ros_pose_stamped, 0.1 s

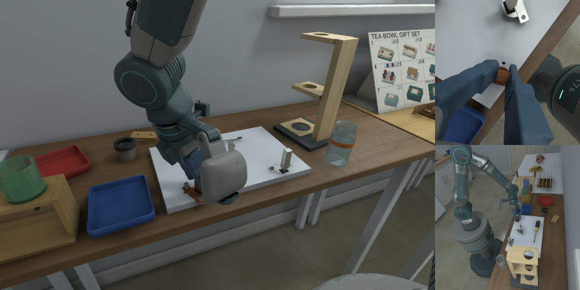R 433 43 53, 7 -32 -95, -98 -21 0, 16. Base. Camera 88 210 378, 73 -43 -53, -50 -86 1
pose: {position: {x: 0.4330, y: 0.0426, z: 0.0531}, orientation: {x: 0.766, y: -0.621, z: 0.128, w: 0.103}}
gripper: {position: 0.0159}
base: {forward: 0.0000, left: 0.0000, turn_left: 0.000}

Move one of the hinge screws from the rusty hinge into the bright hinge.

pose: {position: {x: 0.4338, y: 0.0429, z: 0.0530}, orientation: {x: 0.766, y: -0.621, z: 0.128, w: 0.103}}
gripper: {position: 0.0313}
base: {forward: 0.0001, left: -0.0001, turn_left: 0.000}
